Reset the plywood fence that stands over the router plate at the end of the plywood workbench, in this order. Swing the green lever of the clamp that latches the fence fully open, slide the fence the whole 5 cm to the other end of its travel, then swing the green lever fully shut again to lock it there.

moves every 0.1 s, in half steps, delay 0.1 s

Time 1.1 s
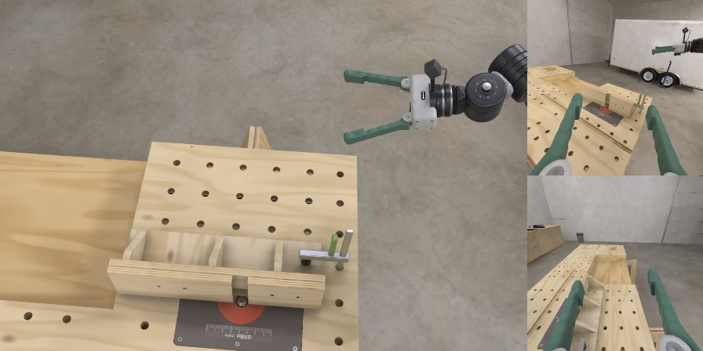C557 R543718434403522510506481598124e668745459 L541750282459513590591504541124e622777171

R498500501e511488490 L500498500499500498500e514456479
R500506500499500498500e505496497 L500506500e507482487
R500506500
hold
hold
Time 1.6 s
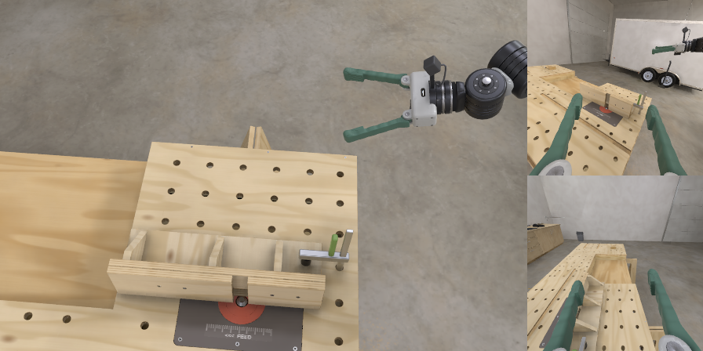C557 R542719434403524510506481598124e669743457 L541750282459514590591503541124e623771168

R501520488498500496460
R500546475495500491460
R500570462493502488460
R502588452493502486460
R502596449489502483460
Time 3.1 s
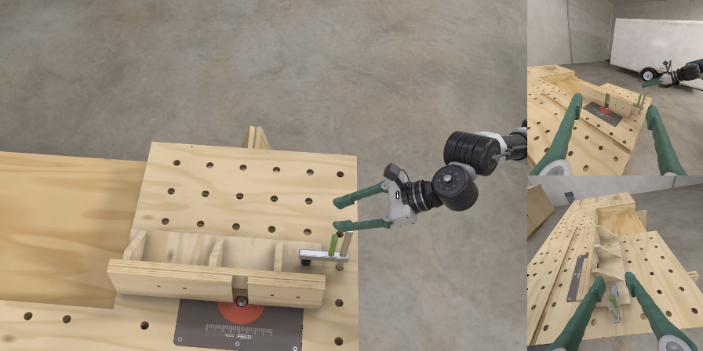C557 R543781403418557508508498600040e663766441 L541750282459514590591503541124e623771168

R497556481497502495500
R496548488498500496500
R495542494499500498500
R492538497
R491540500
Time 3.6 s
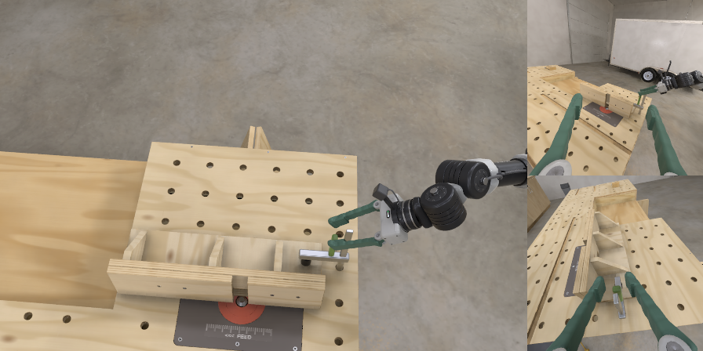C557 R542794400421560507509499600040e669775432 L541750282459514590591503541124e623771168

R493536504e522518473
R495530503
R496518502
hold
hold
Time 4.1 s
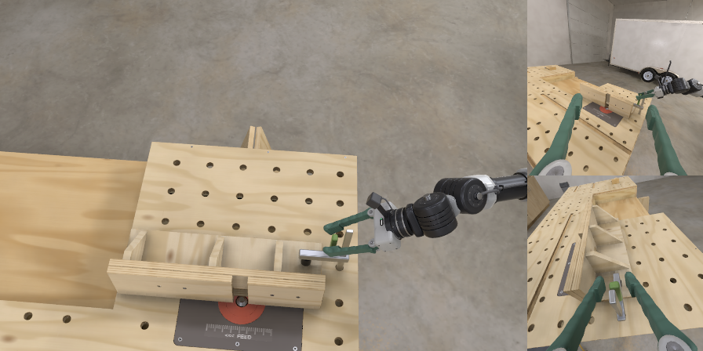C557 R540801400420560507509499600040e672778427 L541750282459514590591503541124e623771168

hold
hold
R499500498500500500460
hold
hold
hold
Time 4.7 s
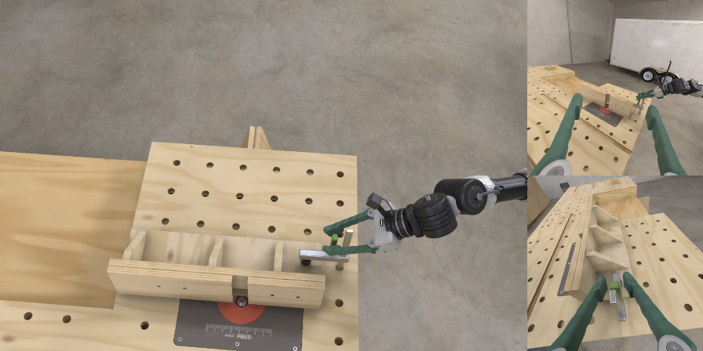C557 R540801400420560507509499600020e672778427 L541750282459514590591503541124e623771168

hold
hold
R499500498499500498500
R494500497498500492500e468490517
R486502496497498486500e436480529
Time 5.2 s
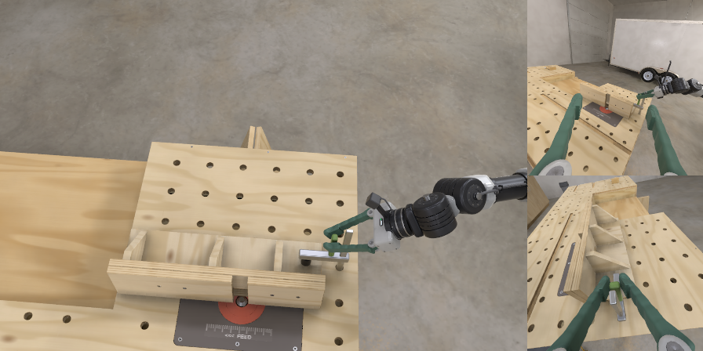C557 R540801400422562507509500600017e669777429 L541750282459514590591504541124e623771168

R482504496498498483500e419478527
R479506495498498483500e412482517
R476506497498500483500e409482507
R476508497498500483500e409478503
R478508496497498481500e413468507 L497500499
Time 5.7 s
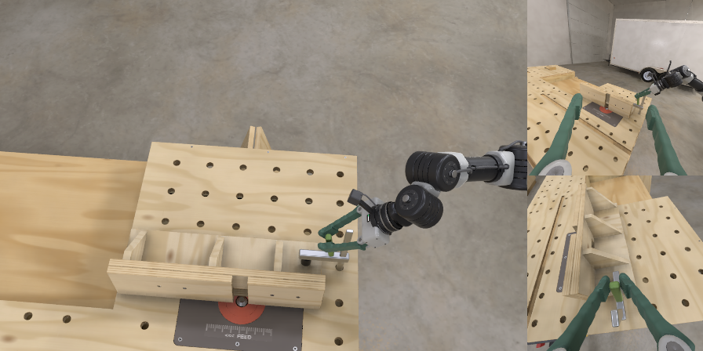C557 R536803401435576506509500600017e646771433 L541750282459514590591503541124e623771168

R482508496499498480500e415448520
R483506493499498480500e421426535
R484508495498500479500e427412541
R485510497498500479500e429410533
R485512497498500479500e434418521
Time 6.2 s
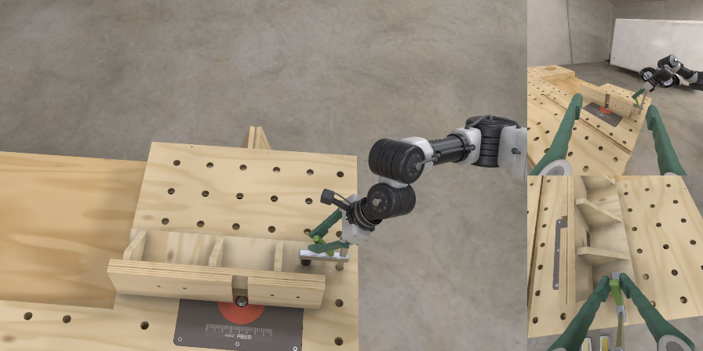C557 R532805401451587505509500600017e624752441 L541750282459514590591504541124e624771168

R485514497497500477500e437426509
R486516499496500475500e436430498
R484516499497500477500e440438489
R487516500498500483500e457460487
R488512499500500491500e476482488
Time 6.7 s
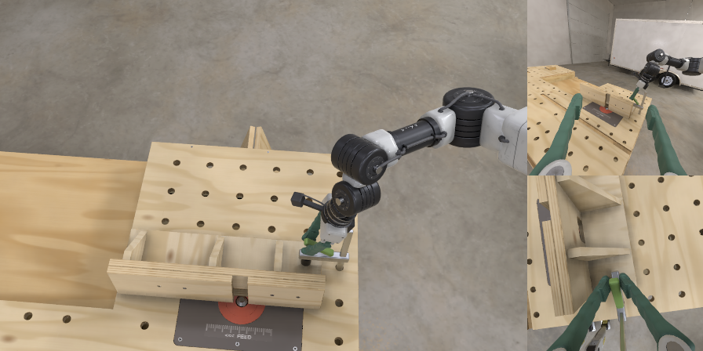C557 R529810401473596502509500600017e608735440 L541750282459514590591504541124e623771168

R491506500501500497500
hold
hold
R491504500500500500540
R482498500501500502540e490488498
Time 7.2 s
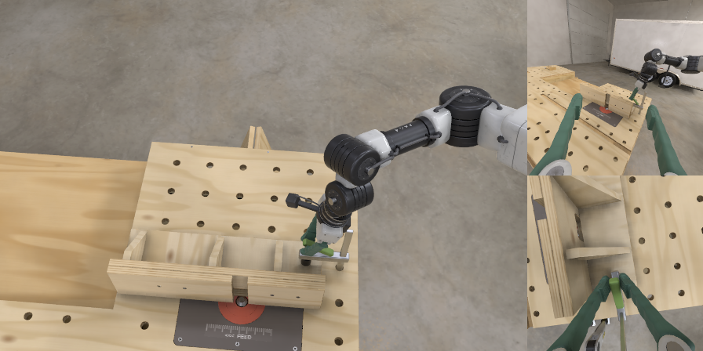C557 R529810401475597502509500600017e606734439 L541750282459514590591504541124e624771168

R471490502501500502540e483474498
R464484501499500503540e479468495
R466478495500500504534e480466497
R459468487501500511500e481462499
R449460480502500517500e480456497
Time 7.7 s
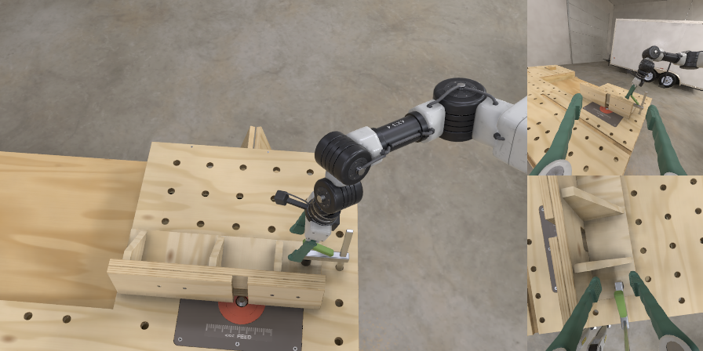C557 R520805400471596503509500600062e601725438 L541750282459514590591503541124e623771168

R439456474502500521500e481460494
R430458471503500523500
R422464471503500528500
R415470472502498530500
R409480473502498530500
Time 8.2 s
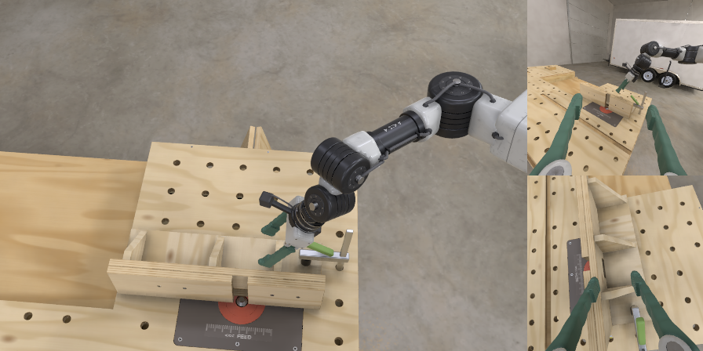C557 R500795392450586505508500600062e596721434 L541750282459514590591503541124e623771168

R404488476502500530500
R400496478503500532500
R399502481503500532500
R407508481502500530500
R414512482503500528500
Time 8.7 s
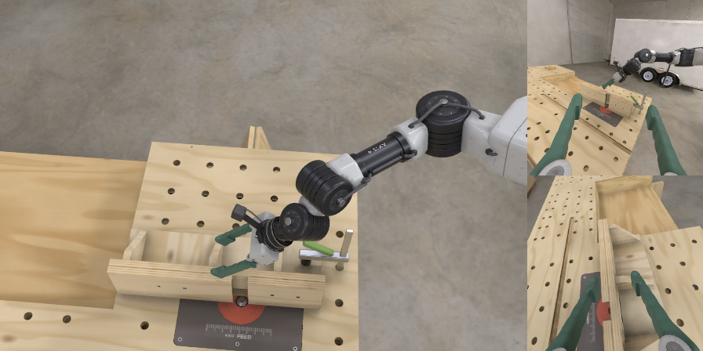C557 R473793385428570506509500600062e590726425 L541750282459514590591503541124e623771168

R425520487504500525500
R435526492502500521500
R450534495501500515500
R465540498500500509500
R478546500
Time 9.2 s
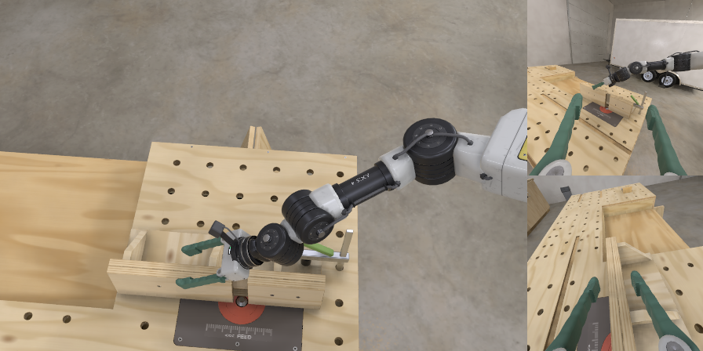C557 R457801382419558507509500600062e585733412 L541750282459514590591503541124e623771168

R485546501
R488544502
R489538501501500502500
R494522501
hold
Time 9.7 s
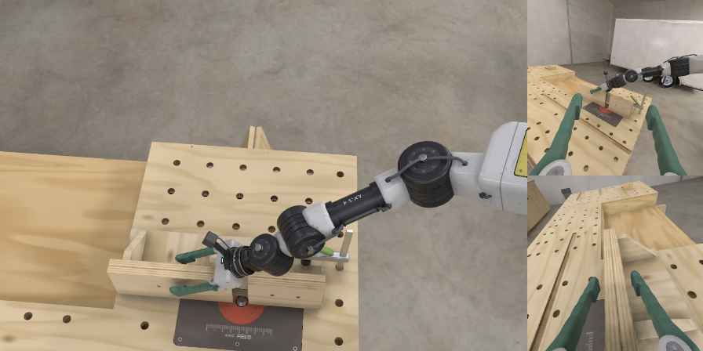C557 R454811383418557507509500600062e584738404 L541750282459514590591503541124e623771168

hold
hold
R500500500500500500460
R500500500500500500460
R500500500500500500460
R500500500500500500460
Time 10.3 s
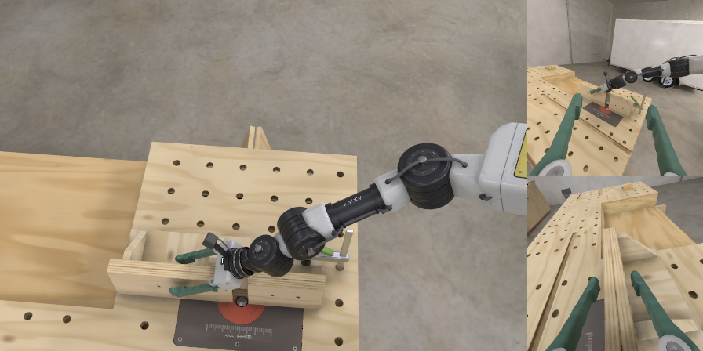C557 R454811383418557507509499600051e584738404 L541750282459514590591503541124e623771168

R500500500500500500460
R500500500500500500462
hold
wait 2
R501500506
R502500517
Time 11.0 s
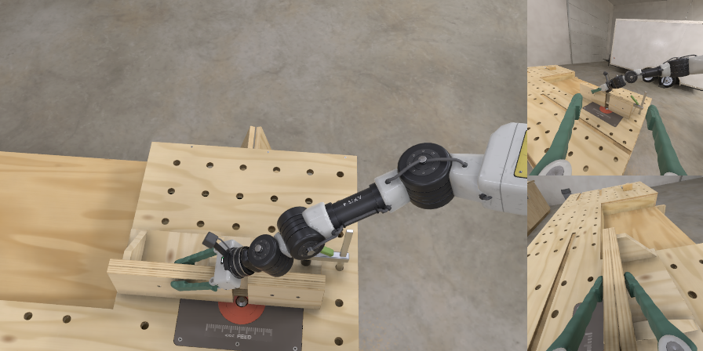C557 R454811383418557508509499600035e584738404 L541750282459514590591503541124e623771168

R504500534
R506500554
R507500564
R506500562
R505500552
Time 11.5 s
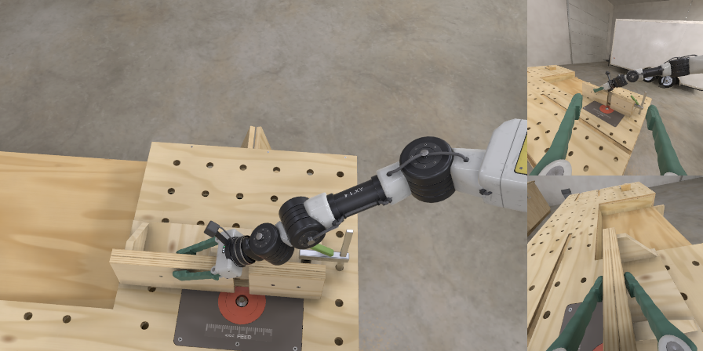C557 R454811392418557507508500600035e586737409 L541750282459514590591503541124e623771168

R504500538
hold
R502500517
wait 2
R502500517
R502500521
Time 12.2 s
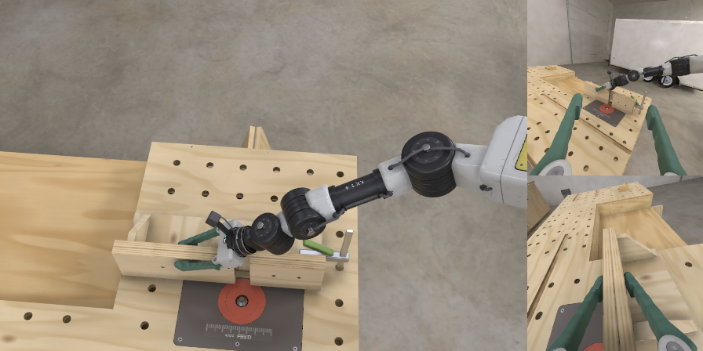C557 R455811395418557507508500600035e586737411 L541750282459514590591503541124e623771168

R503500523
R503500523
R502500526
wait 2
R506476515500502500540
R509450509500502500540
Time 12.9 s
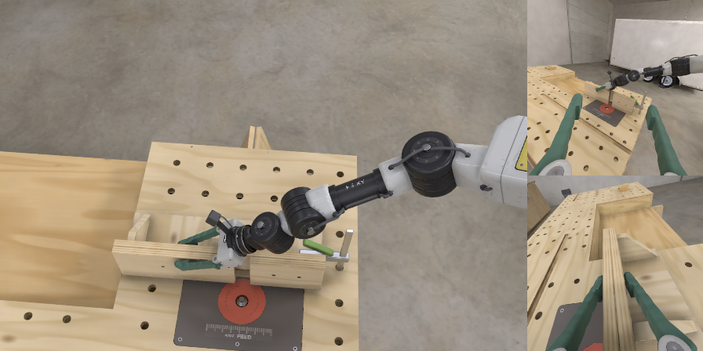C557 R455811395418557506508500600035e587737412 L541750282459514590591503541124e623771168

R521424509501498502540
R538424512498490501540
R552454522495480498540
R561474538493472499540
R574490549492468497540
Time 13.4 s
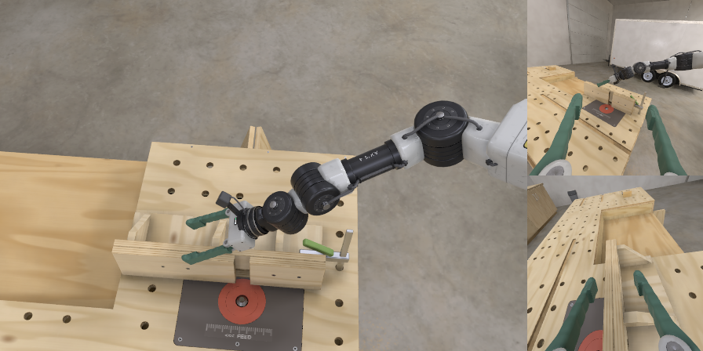C557 R464796400418557498499502600088e597728432 L541750282459514590591503541124e624771168

R582494552492466497500
R586496552490464498500
R588504551490462498500
R584512548491462496500
R581520543491464496500
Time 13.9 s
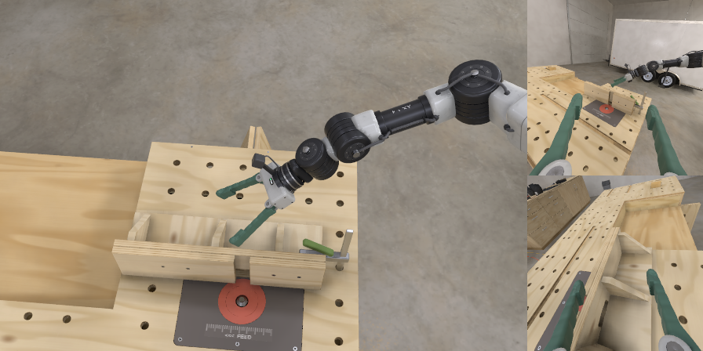C557 R488796415426557465464510593120e617723450 L541750282459514590591503541124e623771168

R579528533491464496500
R575536522493466495500
R558546503495470494500
R544554488495474494500
R534552478495480496500
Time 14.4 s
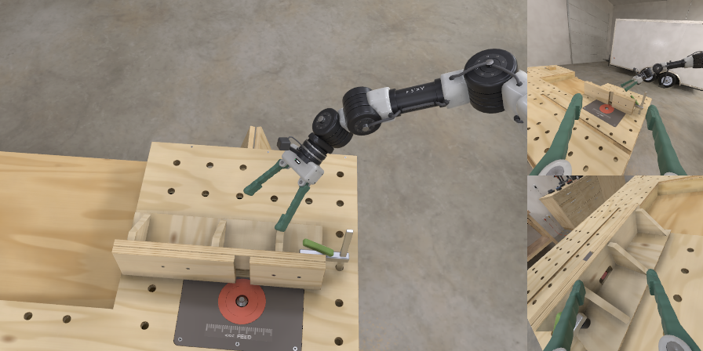C557 R505805419441557444441517579120e620725452 L541750282459514590591504541124e623771168

R527542474498486496500
R522522473500490500500
R520504474501494502500
R519484481504494503500
R519466490505494506500
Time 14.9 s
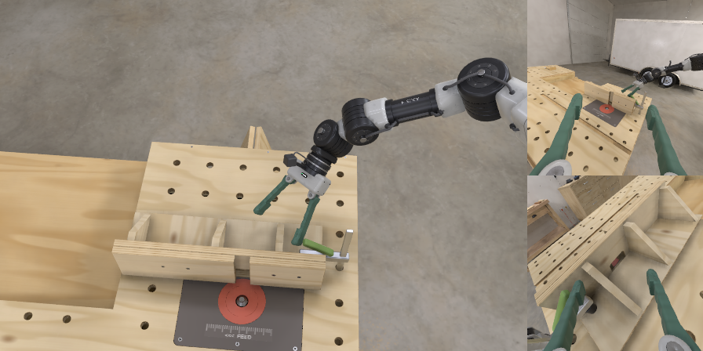C557 R512812413447557437433518572120e621726452 L541750282459514590591503541124e623771168

R525460491507492510500
R529460491507490510500
R532464492507490510500
R531470495507492510500
R529476496506492508500
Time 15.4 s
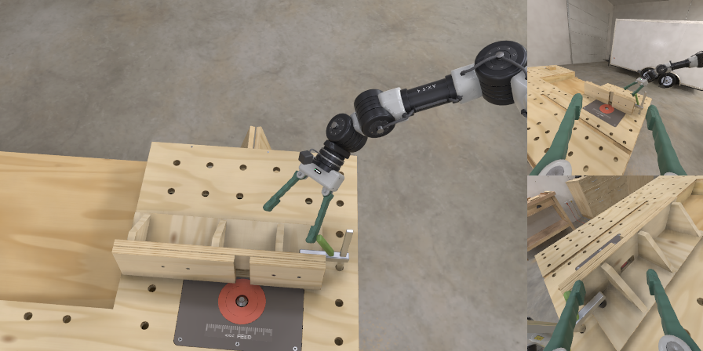C557 R519802411447557437427507568120e631719459 L541750282459514590591503541124e623771168

R527482495505494506500
R527488495505494504500e519482510
R523492497502496504500
R512496498501498502500
hold
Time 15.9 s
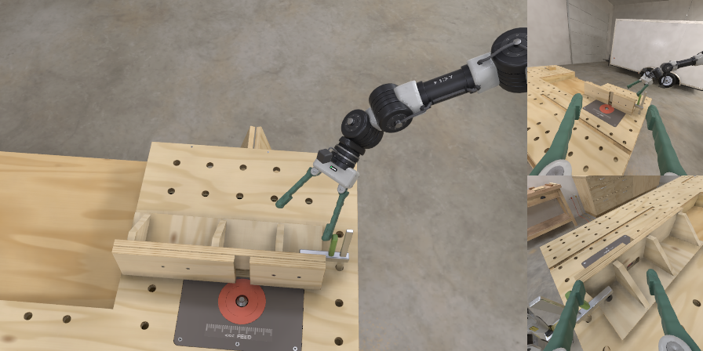C557 R526797410447557438424499565120e636716461 L541750282459514590591503541124e623771168

hold
hold
R497492511
R491480521
R497462533
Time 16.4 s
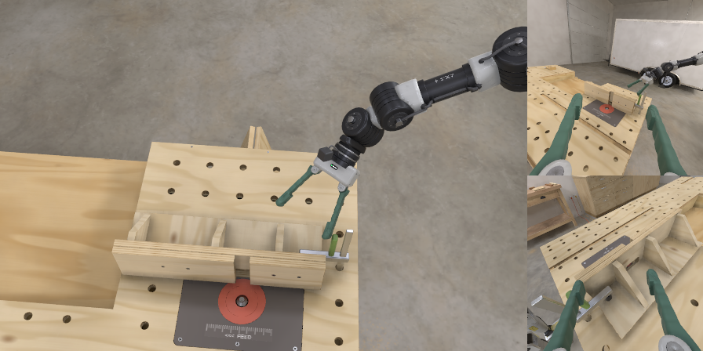C557 R525795413447558437423500564120e636715461 L541750282459514590591503541124e623771168

R512450539
R522440542
R526436545
R527436547
R527440542
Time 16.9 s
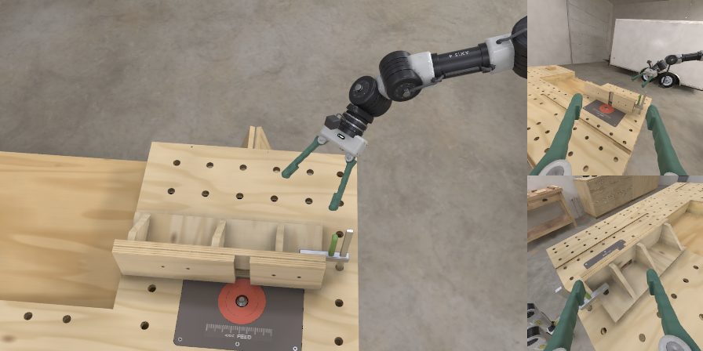C557 R530779424447558438424499564120e645708465 L541750282459514590591503541124e623771168

R521454532
R513468520
R506484511
hold
hold
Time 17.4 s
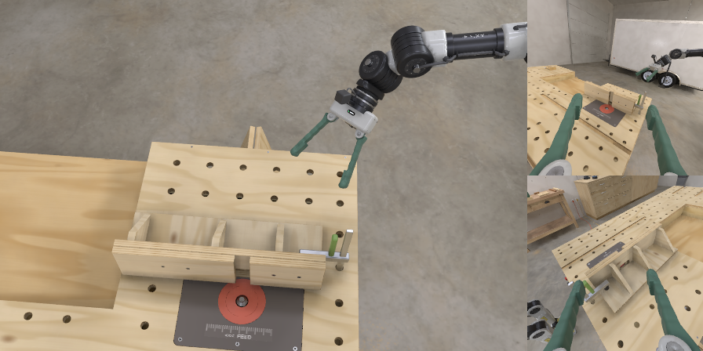C557 R533772429447558437423500564120e649705466 L541750282459514590591503541124e623771168

R500500500
hold
hold
hold
hold
